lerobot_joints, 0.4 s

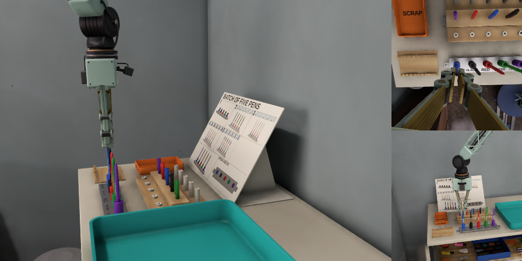R joints 37 43 95 0 41 -118, 686 -497 960, 0 0 -100, -99 16 0, 7. Torso joints 152. Camera -449 -431 1223, 94 -28 -21, -29 -96 -1
{"j1.pos": 37.1, "j2.pos": 43.3, "j3.pos": 95.4, "j4.pos": -0.1, "j5.pos": 41.2, "j6.pos": -118.1, "grip.pos": 4, "t1.pos": 152.4}

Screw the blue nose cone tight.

{"j1.pos": 37.1, "j2.pos": 43.3, "j3.pos": 95.4, "j4.pos": -0.2, "j5.pos": 41.2, "j6.pos": -81.3, "grip.pos": 4, "t1.pos": 152.4}
